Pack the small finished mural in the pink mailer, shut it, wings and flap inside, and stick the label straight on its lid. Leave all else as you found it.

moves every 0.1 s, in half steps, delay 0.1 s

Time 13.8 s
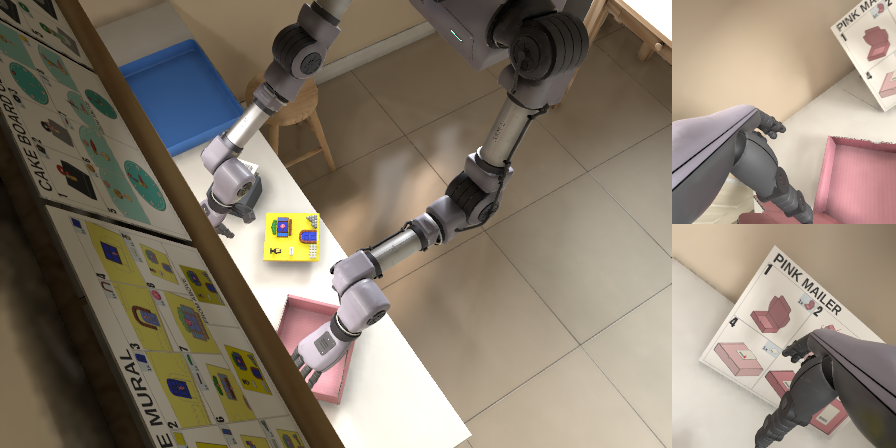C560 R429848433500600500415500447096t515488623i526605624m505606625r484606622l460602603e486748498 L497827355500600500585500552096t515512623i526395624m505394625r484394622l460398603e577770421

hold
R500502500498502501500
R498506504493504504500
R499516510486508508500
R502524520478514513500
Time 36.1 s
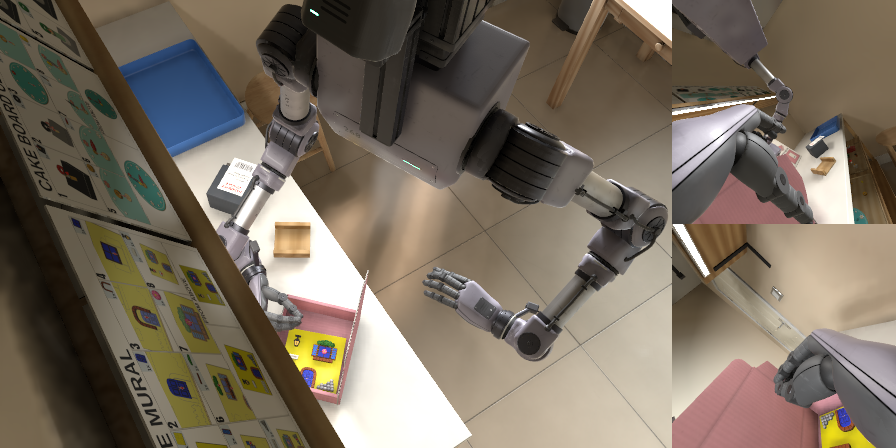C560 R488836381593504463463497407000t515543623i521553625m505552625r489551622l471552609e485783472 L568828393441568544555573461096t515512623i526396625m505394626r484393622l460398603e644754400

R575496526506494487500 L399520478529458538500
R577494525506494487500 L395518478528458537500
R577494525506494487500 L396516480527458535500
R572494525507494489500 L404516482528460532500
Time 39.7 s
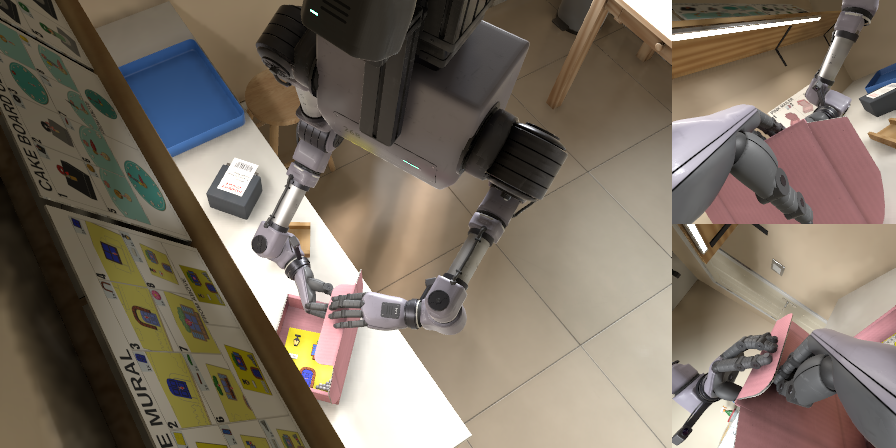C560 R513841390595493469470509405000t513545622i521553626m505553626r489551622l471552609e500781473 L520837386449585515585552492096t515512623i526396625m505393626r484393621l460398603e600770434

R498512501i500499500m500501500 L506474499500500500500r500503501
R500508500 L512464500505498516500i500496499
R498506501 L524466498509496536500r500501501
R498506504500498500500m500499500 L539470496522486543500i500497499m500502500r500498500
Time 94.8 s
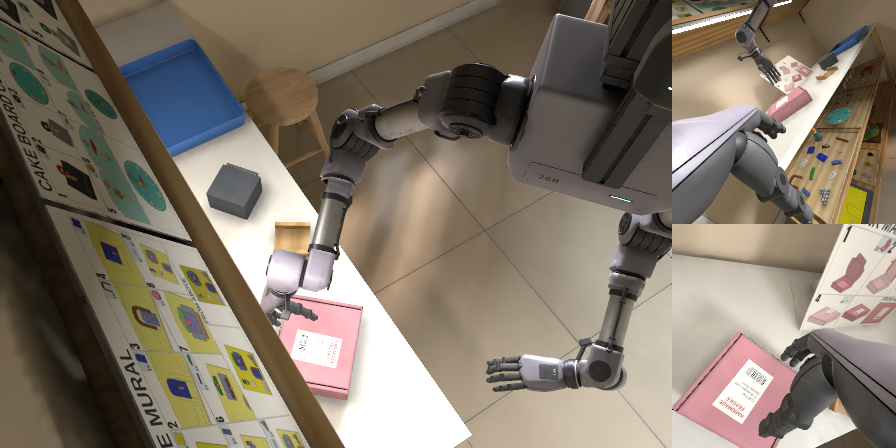C560 R484844383552585491416553515085t515497625i525597626m505597626r485597622l462594607e518765455 L613868359464593508592537487096t515512623i526396625m505394625r484394622l460398603e669782409

hold
hold
hold
hold
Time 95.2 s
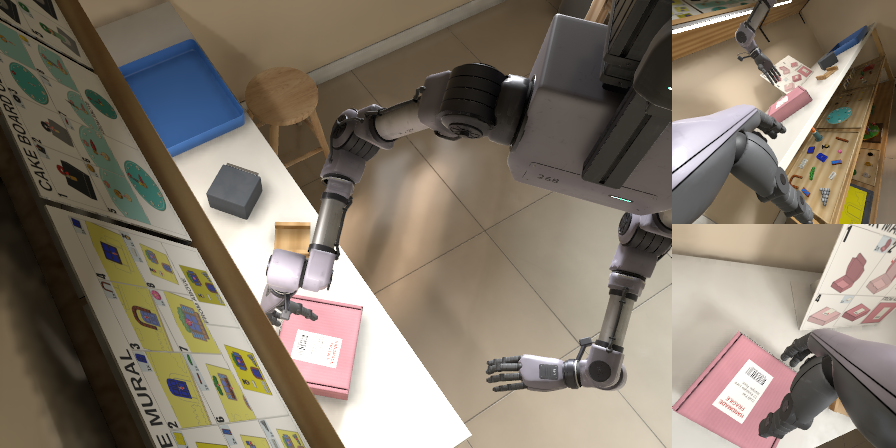C560 R484844384552585491416553515085t515497625i525597626m505597626r485597622l462594607e518765455 L613868359464593508592537487096t515512623i526396625m505394625r484394622l460398603e669782409

done
